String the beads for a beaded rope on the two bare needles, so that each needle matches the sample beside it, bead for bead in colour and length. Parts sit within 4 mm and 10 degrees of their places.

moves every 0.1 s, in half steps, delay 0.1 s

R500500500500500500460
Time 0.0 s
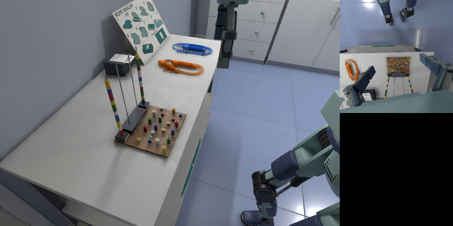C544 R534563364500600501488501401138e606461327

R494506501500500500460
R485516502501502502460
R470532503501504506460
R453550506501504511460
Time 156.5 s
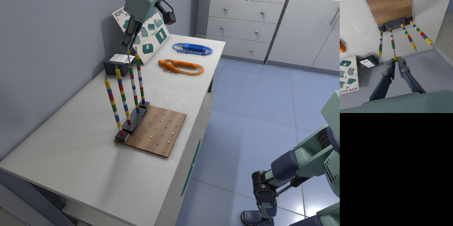C544 R469574395453586518464500407012e565481331

R500536500e487512501
R500548500
R500542500
R501528502500500500511
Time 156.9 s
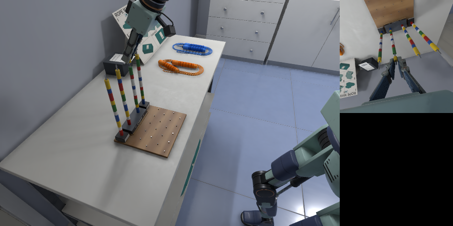C544 R468583395453586518464500407012e563484332

R502514499
hold
hold
hold
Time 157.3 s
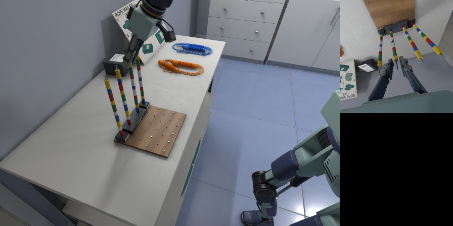C544 R469584395453586518465500406023e562484333

hold
R511500496
R526500490500500500540
R550500479500500500540
R570504470500500500540
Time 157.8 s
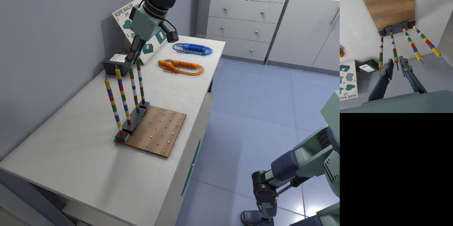C544 R471584394453586518464500407023e564482332

R585510464500500500540
R590516461500500500540
R587522458499500498540
R584526458498500497540
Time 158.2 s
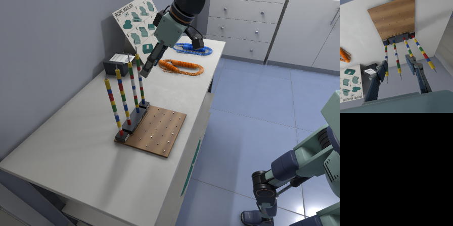C544 R491587385452586518465500406063e581471331

R570522465498500497540
R557518471499500498540
R538512481499500498540
R522508490499500498540
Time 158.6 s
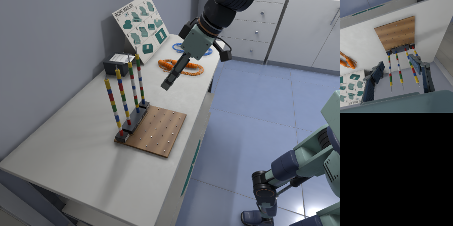C544 R506591378453586518464500407099e589466333

R509506495499500498532
hold
hold
hold
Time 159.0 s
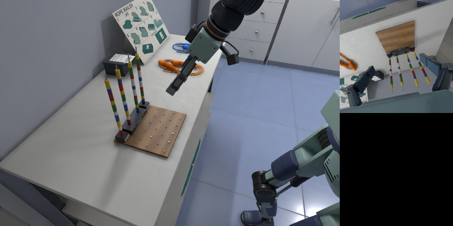C544 R508592377453587518464500407138e590466333

hold
hold
hold
hold
